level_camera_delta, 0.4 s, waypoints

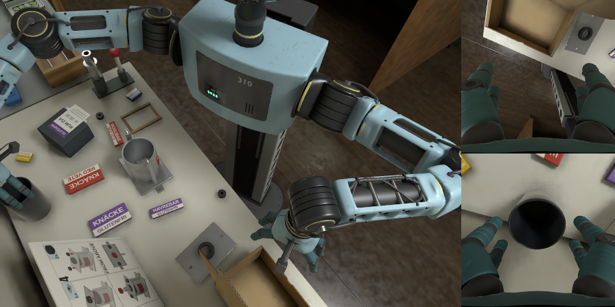R -559 839 373, 0 100 0, 81 0 -58, 93, tips 19 -54 131, 19 54 131, -19 54 131, -19 -54 131. L 141 690 191, 0 100 0, -87 0 49, 112, tips 19 66 131, 19 -66 131, -19 -66 131, -19 66 131. Base. Camera 1839, 3 86 51, 100 -3 0

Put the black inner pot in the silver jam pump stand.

R500523500500500500501t500500500i500500500m500500500r500500500 L500500500 B500500500
